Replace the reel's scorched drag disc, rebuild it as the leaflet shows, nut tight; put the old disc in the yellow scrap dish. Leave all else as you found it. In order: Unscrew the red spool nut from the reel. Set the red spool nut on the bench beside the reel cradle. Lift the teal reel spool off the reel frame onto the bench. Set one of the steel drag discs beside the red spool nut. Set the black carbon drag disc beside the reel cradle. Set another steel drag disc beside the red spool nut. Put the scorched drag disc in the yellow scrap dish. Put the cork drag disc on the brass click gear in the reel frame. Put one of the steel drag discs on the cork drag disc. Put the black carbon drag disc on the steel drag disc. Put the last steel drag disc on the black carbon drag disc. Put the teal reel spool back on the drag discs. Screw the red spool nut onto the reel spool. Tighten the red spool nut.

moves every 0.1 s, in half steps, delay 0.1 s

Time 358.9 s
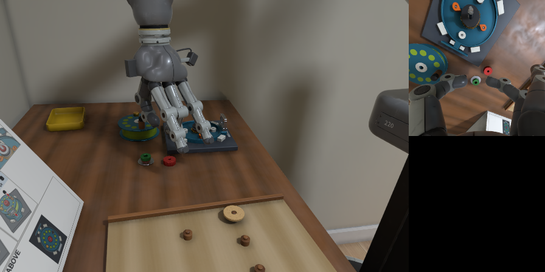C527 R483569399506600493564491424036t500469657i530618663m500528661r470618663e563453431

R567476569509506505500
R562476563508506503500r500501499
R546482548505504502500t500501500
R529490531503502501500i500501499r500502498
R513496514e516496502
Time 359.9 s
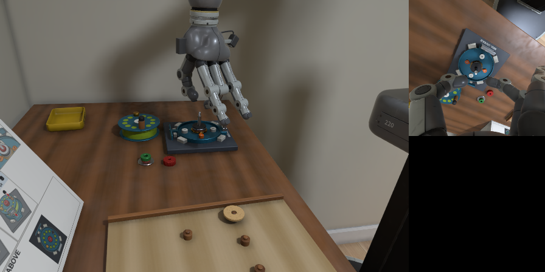C527 R502562419500600500560500420035t500470657i530623659m500528661r470622659e584440431

hold
R500520500
R500542500
R498554501
R500554500
R500544500501500502500
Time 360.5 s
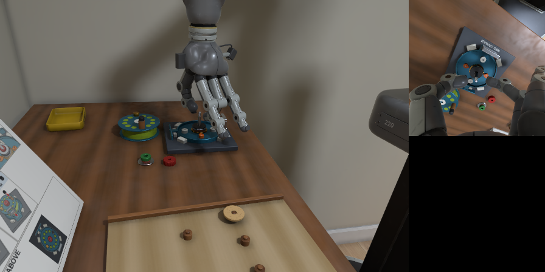C527 R501571419501600500560499420035t500470657i530623659m500528661r470622659e581444433

R500530500
R502514499
hold
hold
hold
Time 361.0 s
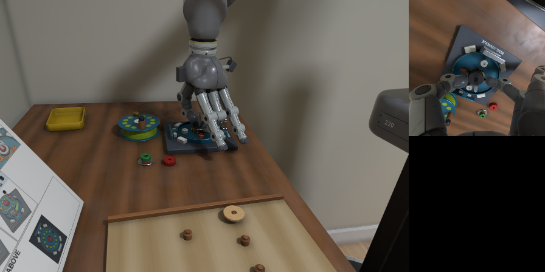C527 R502577419500600500560500420035t500470657i530623659m500528661r470622659e578447435

Rt500504500i500502498m500495499r500502498
Rt500505500
Rm500495500
Rt500503500m500495500
R500500500t500497500m500495500
Rt500499499m500498499
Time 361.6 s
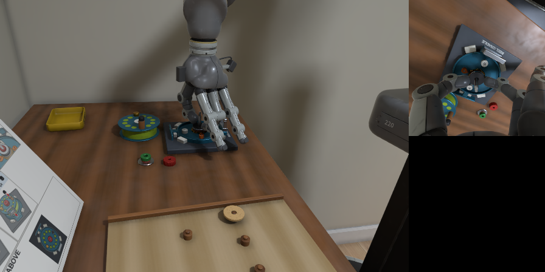C527 R502577419500600500560500420026t500474658i530622660m500523660r470621660e578447435

Rt500501499i500499500m500497498r500500499
Ri500496504m500497498r500496503
R500496500t500504499i500494505m500495498r500494505
R500480500i500495504r500496503e511494500
R500462500i500495504r500498502e519486494
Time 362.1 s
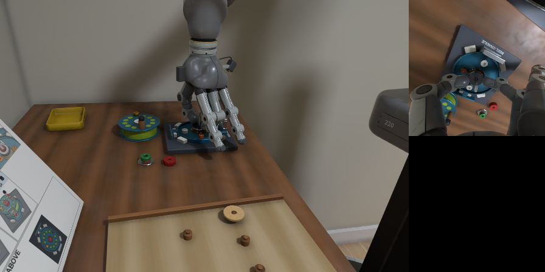C527 R502576419500600500560500420026t500473658i530617664m500522659r470615666e578446435

R500444500i500496503r500498501e524476485
R501434497500504500500i500497502r500498501e528472479
R512446486499520498500r500499501
R524468475497538497500
R535494459492554497500i500498501
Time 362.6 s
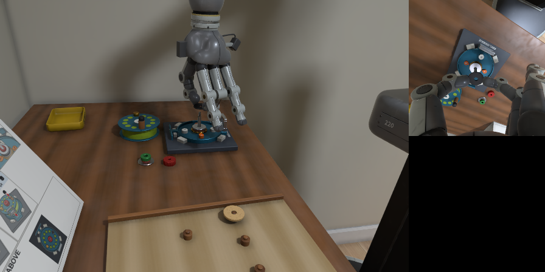C527 R503562418500600500555500416025t500473658i530611668m500522660r470607671e585440430

R544516451490568498500
R548526449490572498500i500497502
R549526446490572498500i500496502
R549526446489572500500
R548526449490572502500
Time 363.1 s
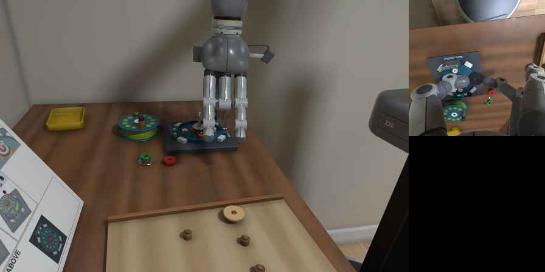C527 R514566404500600492496492400025t500473658i530608670m500522660r470610669e589433422

R543532453491564504500i500496502
R535542461493552503500
R521550478494532502500i500495502
R506552493
R502546499
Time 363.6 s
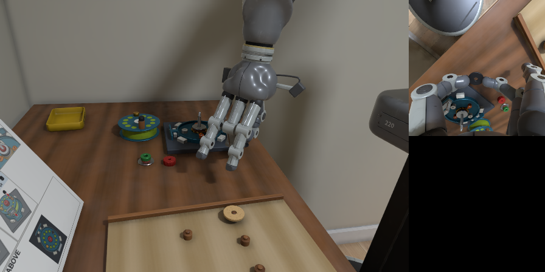C527 R524576394492599488446485417025t500473658i530601673m500521660r470610669e589429414

R500536500
R500520500
hold
hold
R500502500500498500500m500496499r500501499
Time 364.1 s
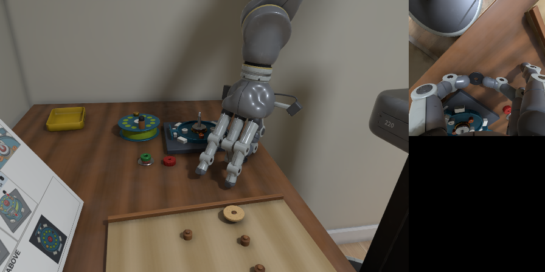C527 R525584393492599487446485417025t500473657i530599674m500522660r470610669e582433417

Rt500501500m500499500r500501500
Rt500499500m500501500
R499496498500500500500t500497500m500502499r500501499
R499476498t500495500m500504499
R497454503500496500500t500496501i500507496m500505500r500504498e540484498
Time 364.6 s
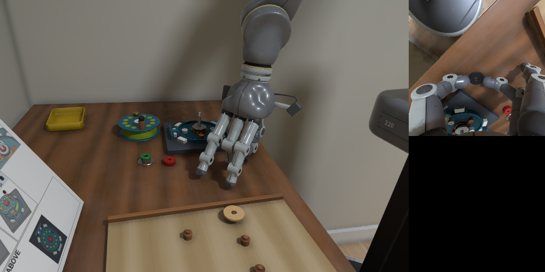C527 R525583393492599488446485417027t500472657i530599674m500523660r470610669e584432416

R487440516502480499500i500514492r500509493e544490507
R472440532504460498500i500515491r500511492
R458454544507440495500i500513491r500505496
R452470551509428496500i500511492m500501500r500505496
R447478555510424498500t500501500i500509493r500505496
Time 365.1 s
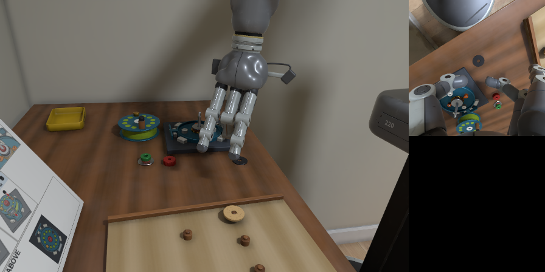C527 R519570399496599489472489405035t500469658i530614665m500527660r470617664e590431420

R447476555510424498500i500506495
R449476554509424501500i500504497r500505496
R451478554510426502500r500504496
R461482545510440502500
R471488530506456504500r500503497
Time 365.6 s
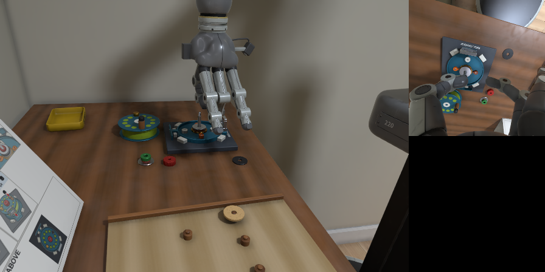C527 R504563416501600498548497412035t500470658i530625656m500528660r470622660e585440430

R485494515503476503500
Rr500503497
R500500500r500503497
hold
Rr500503497
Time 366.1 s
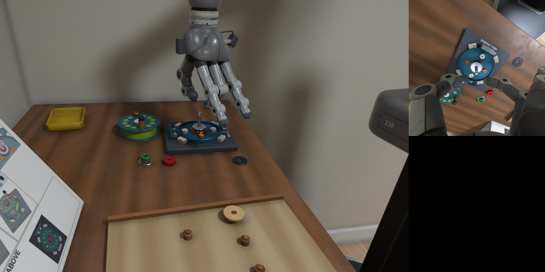C527 R501562419500600500561500420035t500470658i530625657m500528660r470620661e584440431

hold
hold
R500520500r500503497e492512512
R500542500e485522520
R500556500r500503497
R500556500r500503497
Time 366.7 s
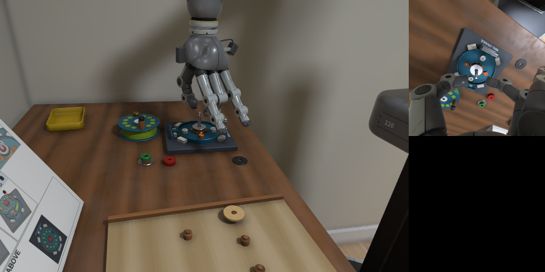C527 R501568419500600500560500420035t500470658i530625657m500528660r470618663e582443433

R500546500r500503497
R500532500
R500516500r500505496
Rr500506495
hold
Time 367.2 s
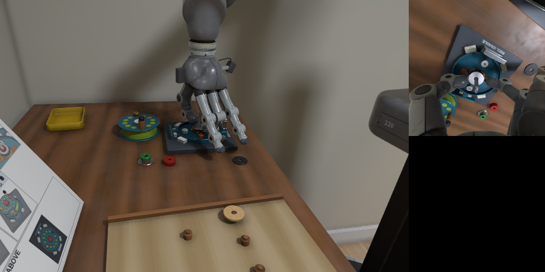C527 R501577419500600500560500420035t500470658i530625657m500528660r470618663e578448435

Rr500505496
Rt500504500m500496500r500507494
Rt500505500m500495500
Rm500495500r500504496
Rt500503500m500495500
Rt500498500m500495500
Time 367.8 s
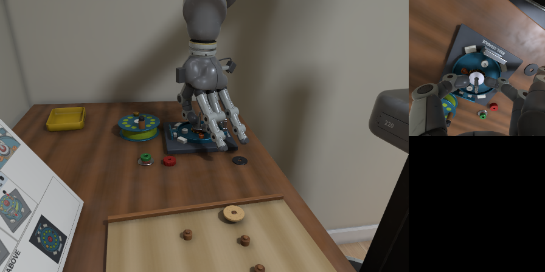C527 R501577419500600500560500420027t500474658i530625657m500524660r470624658e578447435

Rt500499499m500498499
Rt500501499i500496503m500496498r500494505
Rt500502499i500492507r500493506
R500496500t500504499i500492506m500495498r500492506
R500480500i500492506r500492506
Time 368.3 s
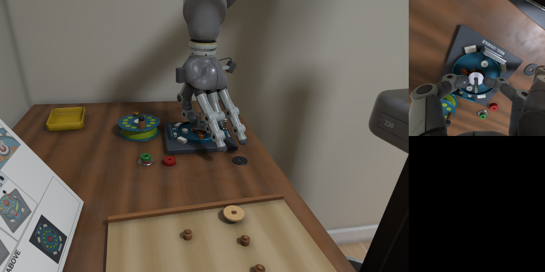C527 R501577419500600500560500420026t500473658i530621660m500522660r470620660e578447435

R500462500i500492506r500492506
R500444500i500492505r500492505
R501434497500502500500i500492505r500492505
R502442488499516498500i500493504r500492505e522476480
R500458474497534497500i500493504r500493504
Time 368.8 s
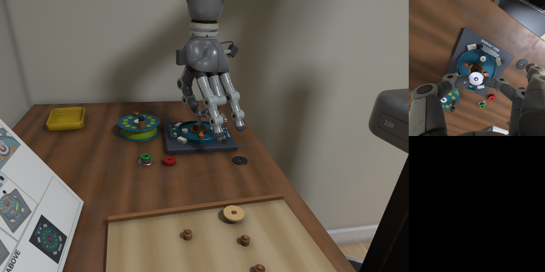C527 R502566419500600500560500420025t500473658i530608669m500522660r470608669e583442431

R498486460495552498500i500494503r500494503
R499510448494566496500
R502520445492572497500
R502522445491572499500
R504522444492572501500
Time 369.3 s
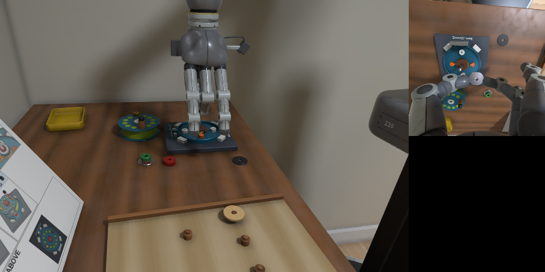C527 R502563407501600495512495401025t500473658i530601673m500522660r470600673e581438425

R503520442493572503500e492488477
R503520442493572503500
R505522446493572503500
R504530448493566505500
R503538457495554504500
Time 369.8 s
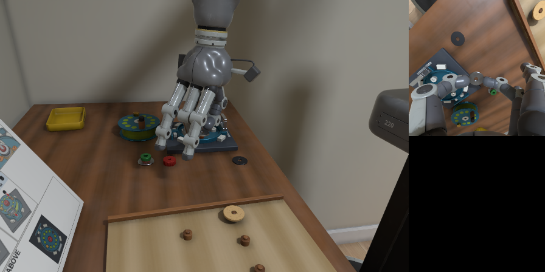C527 R503569391494599490446489417025t500473658i530601673m500522660r470600673e578434417

R502548475497532503500
R501552491
R500546500
R501536502
R500520500
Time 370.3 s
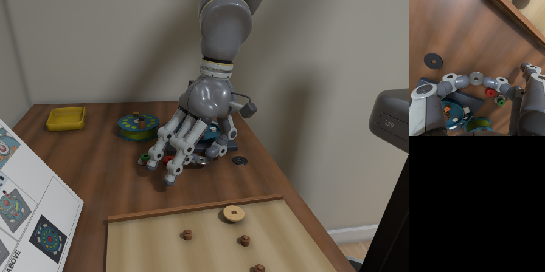C527 R503582385489599490426486434025t500473658i530601673m500522660r470600673e570437413

hold
hold
Rt500502499m500496498
Rt500501500m500499500
Rt500499500m500501500
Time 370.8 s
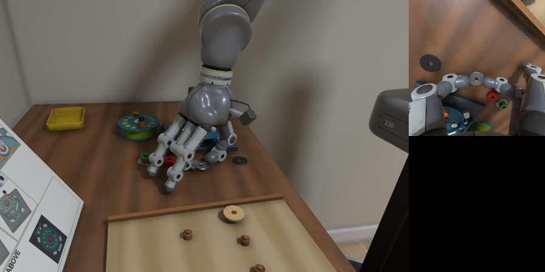C527 R503584385489599491426486434026t500473657i530601673m500522660r470600673e568438413

R500498500t500498500m500502500
R500482500t500496500m500504500
R501460502t500496500i500504498m500505500r500504498
R501436508500492500500t500498500i500513492r500513493
R498426516501478497500i500518488r500518489
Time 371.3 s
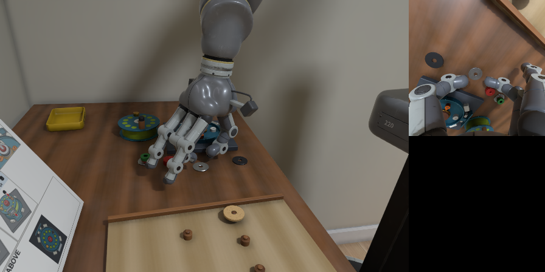C527 R503578386489599490427486433033t500470657i530603672m500527660r470602672e571435412

R497440534503458497500i500517488r500517488e539496531
R496464547505440496500i500512491r500511491
R496478556505432496500r500507494
R495482554507430495500i500504497
R497482554507430497500
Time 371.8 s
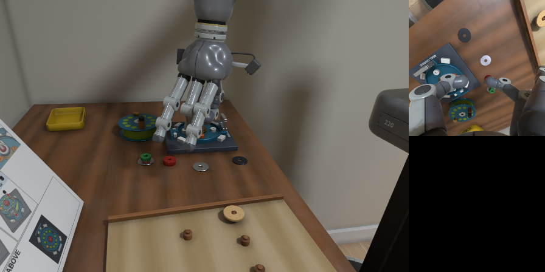C527 R502565397496599491467490406035t500470657i530623658m500528660r470623658e581435420

R497484554507432497500r500501499
R499484555508432499500r500501499
R499482553509432501500
R499484553507432501500e515512524
R498488551507436501500e515514524
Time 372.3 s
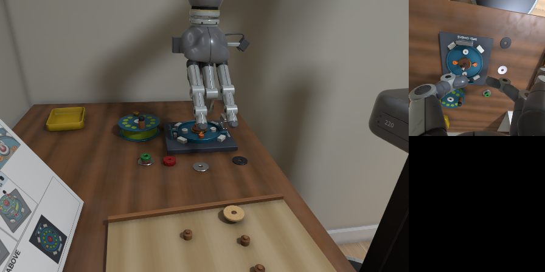C527 R502560413501600497539497408035t500470657i530625657m500528660r470624657e584439428

R499502538505454502500
R499514518503474501500
R501514506502488499500
hold
hold
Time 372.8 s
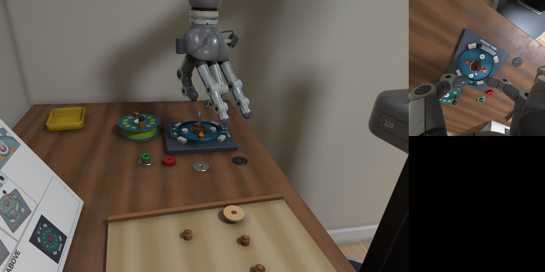C527 R501562419500600500561500421035t500470657i530625657m500528660r470624657e585441432

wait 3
R500500500
hold
hold
R500522500
R500546500
R499560498
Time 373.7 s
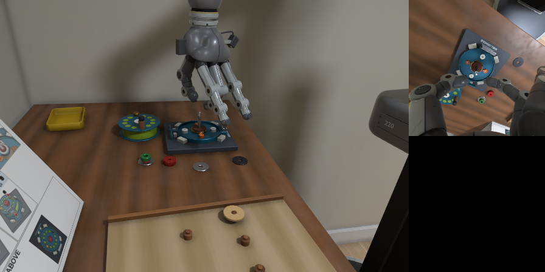C527 R501564419500600500560500420035t500470657i530625657m500528660r470624657e584442432

R499558498
R500548500
R501534502
R500518500
hold
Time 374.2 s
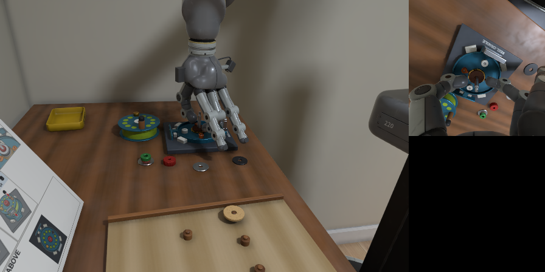C527 R501578419501600500560500420035t500470657i530625657m500528660r470624657e577448436

hold
hold
Rt500505501m500495500
hold
Rm500495499
Rt500503500m500499500
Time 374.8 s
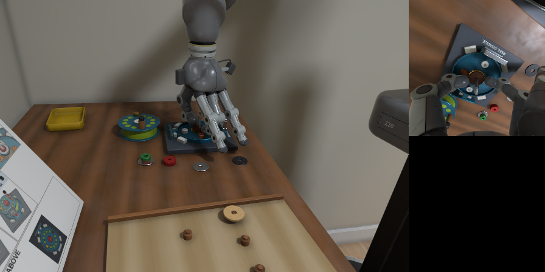C527 R501578419500600500560500420029t500473658i530625657m500525661r470624657e577448436

R500500500t500499499m500498499
Rt500500499i500497503m500495498r500497503
Rt500501498i500493506m500494497r500493506
Rt500502499i500493506m500493498r500493506
Ri500492506r500492506
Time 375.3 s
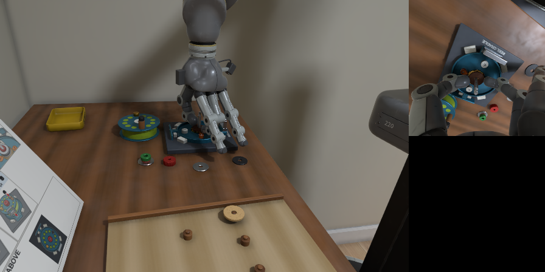C527 R501578419500600500560500420027t500473658i530620661m500524660r470620661e577448436

Ri500492506r500492506
R500490500i500492506m500494497r500492506
R500470500i500492505r500492505
R500448500i500494504r500492505e525478492
R500434500t500503499m500496499r500493504
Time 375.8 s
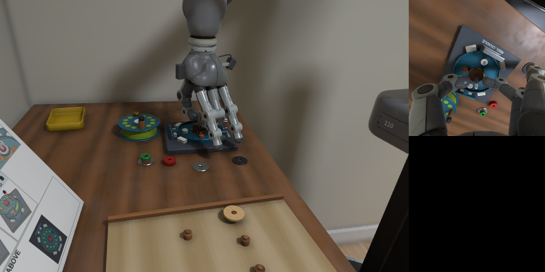C527 R501572419500600500560500420021t500475657i530608670m500519658r470607670e580445434

R488432503500504500500i500496502r500493504
R471442504498510501500t500504501i500518486m500498502r500519486
R443464509495518504500t500504501m500498502
R418492516494526507500t500504501m500497502
R436508512495518504500t500505500m500496500
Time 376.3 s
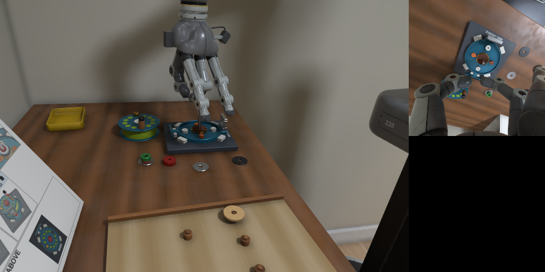C527 R492559420497600498552500414014t500479658i530622659m500516660r470621660e581442432

Rm500495500
R499498498501502502500t500504500m500495500
Rt500504500m500495500
Rt500504500m500495500
R504500500500498500500t500496500m500508500
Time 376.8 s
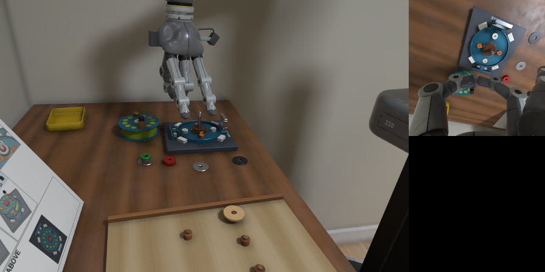C527 R486560421496600497546499411002t500484658i530625657m500509660r470624657e576446433

R523502497501494497500t500487500m500518500
R540504492503488497500t500485500m500519500
R550504490503484497500
R554504490503482497500
R544504492503486497500
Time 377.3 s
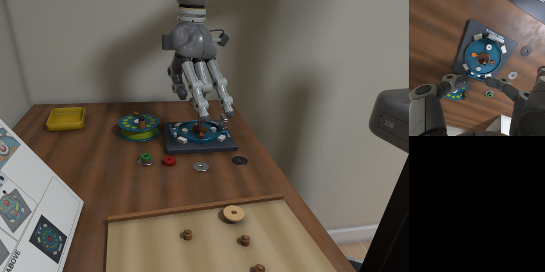C527 R495561419498600499555500416032t500472658i530625657m500527660r470624657e580443432

R533504495501490497500
R516502497501494497500
hold
hold
hold
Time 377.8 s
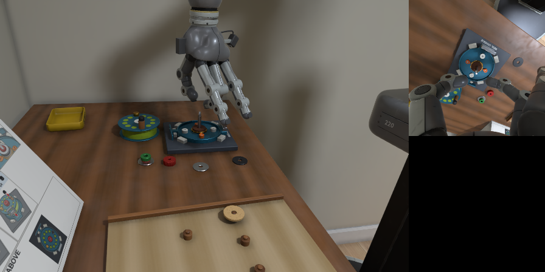C527 R501562419500600500561500420035t500470658i530625657m500528660r470624657e584440430

hold
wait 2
R502522499
R502546499
R500558500
R501558502e479528522
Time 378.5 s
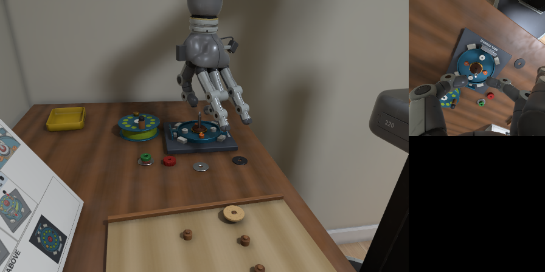C527 R501569419500600500560500420035t500470658i530625657m500528660r470624657e580444433

R503548501
R500534500
R499516498
hold
R502500499
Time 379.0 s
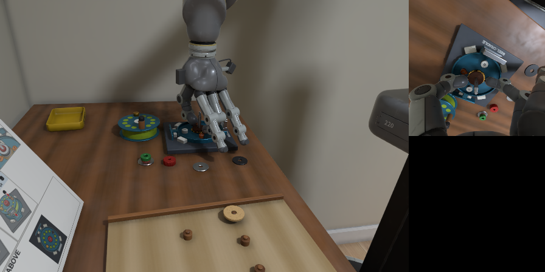C527 R501578419500600500560500420035t500470658i530625657m500528660r470624657e577448435

hold
Rt500506500m500496500
Rt500507500m500495500
Rm500495500
Rt500499500m500495500
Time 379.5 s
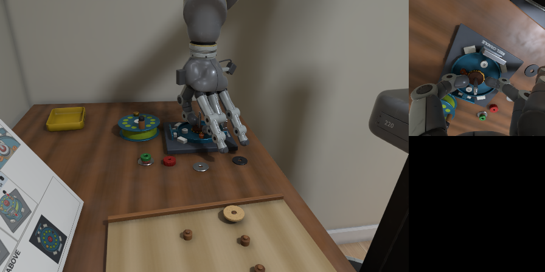C527 R502578419500600500560500420029t500473658i530625657m500525660r470624657e577448435

R500500500m500499500
Rt500500499i500498502m500497499r500499501
Rt500502498i500493506m500496498r500494505
Rr500493506
Rt500503499i500492506m500495499r500492506
